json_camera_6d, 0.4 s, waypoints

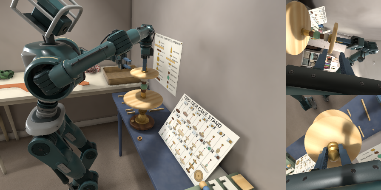R 9 -160 1063, -5 89 46, 0 -46 89, 29. L -91 -205 1211, 56 38 -74, 4 -90 -44, 34. Base. Camera 735, 4 -89 -45
{"right": {"position": [0.009, -0.160, 1.063], "rotation": [-0.999, -0.046, -0.025, -0.001, -0.462, 0.887], "gripper": 0.029}, "left": {"position": [-0.091, -0.205, 1.211], "rotation": [0.829, -0.212, 0.517, 0.043, -0.898, -0.437], "gripper": 0.034}, "base": [0.000, 0.000, 0.000]}

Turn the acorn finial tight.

{"right": {"position": [0.011, -0.159, 1.064], "rotation": [-0.639, -0.381, 0.668, 0.768, -0.264, 0.584], "gripper": 0.016}, "left": {"position": [-0.090, -0.205, 1.211], "rotation": [0.829, -0.212, 0.517, 0.043, -0.898, -0.438], "gripper": 0.034}, "base": [0.000, 0.000, 0.000]}
